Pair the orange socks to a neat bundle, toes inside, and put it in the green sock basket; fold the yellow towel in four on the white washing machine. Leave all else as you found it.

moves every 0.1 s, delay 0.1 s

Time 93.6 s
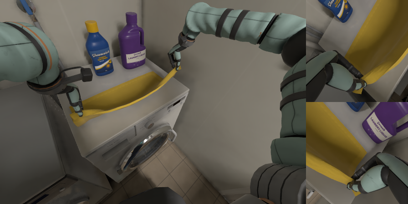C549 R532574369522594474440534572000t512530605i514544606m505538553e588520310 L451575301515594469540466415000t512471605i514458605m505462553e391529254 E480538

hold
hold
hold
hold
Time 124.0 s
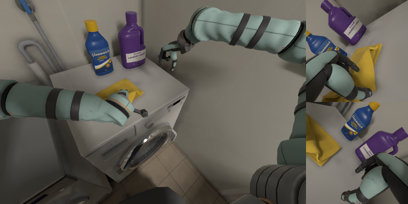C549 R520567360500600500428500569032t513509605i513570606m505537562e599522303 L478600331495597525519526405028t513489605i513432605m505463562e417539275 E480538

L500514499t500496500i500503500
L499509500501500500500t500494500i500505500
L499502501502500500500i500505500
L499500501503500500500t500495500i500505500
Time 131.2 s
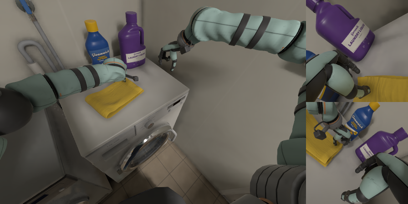C549 R520567360500600500428500569032t513509605i513570606m505537562e599522303 L470599377497595530508530405020t512484604i513438605m505464562e431549280 E480538

L500479493
L498472488e490481497
L494470481t500503500i500497500
L490473471498499500500t500508500i500491500
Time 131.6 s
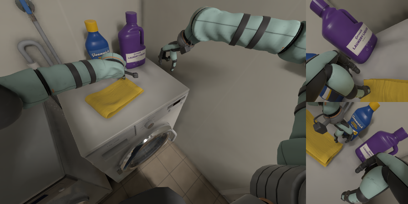C549 R520567360500600500428500569032t513509605i513570606m505537562e599522303 L470592374497595530508530405020t512484604i513438605m505464562e428544279 E480538

L486479463496499500500
L482482457495499500500
L480482452495498499500
L480482450495498499500e468477477
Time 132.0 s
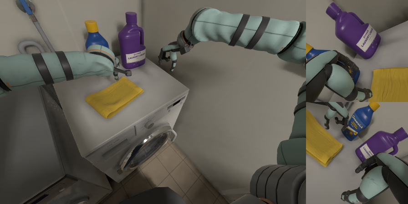C549 R520568360499600500428500569032t513509605i513570606m505537562e599522303 L465584362497596527509527404031t512490604i513431605m505464562e414536274 E480538

L480482450495498500500
L481482451495498500500
L481483451494499499500
L480482451494499499500
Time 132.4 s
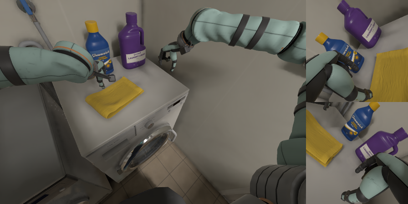C549 R520568360499600500428500569032t513509605i513570606m505537562e599523304 L457576341497598521512522403032t512491604i513430605m505464562e400526262 E480538

L480482451495498500500
L481483454495498500500
L484485458495499500500
L488488467496499500500
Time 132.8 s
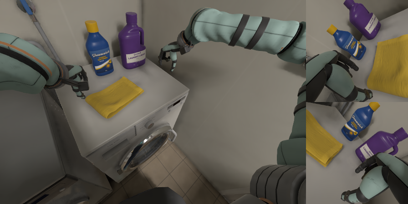C549 R520568360500600500428500569032t513509605i513570606m505537562e599523304 L448568318498599514515515402032t512491604i513430605m505464562e390518247 E480538

L491491477497499500500
L495495488
hold
hold
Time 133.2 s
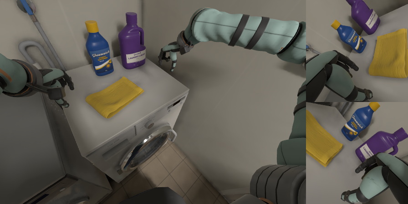C549 R520568360500600500428500569032t513509605i513570606m505537562e599523304 L444565308498599511516511402032t512491604i513430605m505464562e386516239 E480538

hold
hold
hold
hold
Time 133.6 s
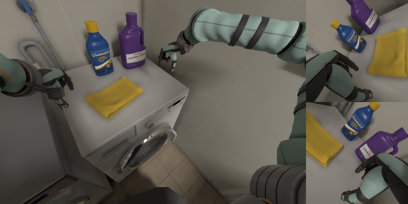C549 R520568360500600500428500569032t513509605i513570606m505537562e599523304 L444565308498599510516510402032t512491604i513430605m505464562e386515239 E480538

hold
hold
hold
hold
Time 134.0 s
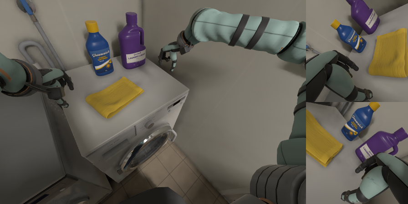C549 R520568360500600500428500569032t513509605i513570606m505537562e599523304 L444565308498599510516510402032t512491604i513430605m505464562e386515239 E480538

hold
hold
hold
hold
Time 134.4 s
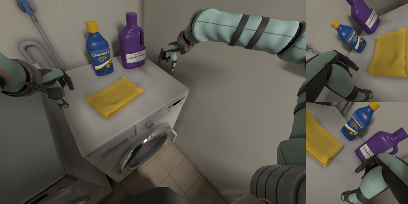C549 R520568360500600500428500569032t513509605i513570606m505537562e599523304 L444565308498599510516510402032t512491604i513430605m505464562e386515239 E480538

done
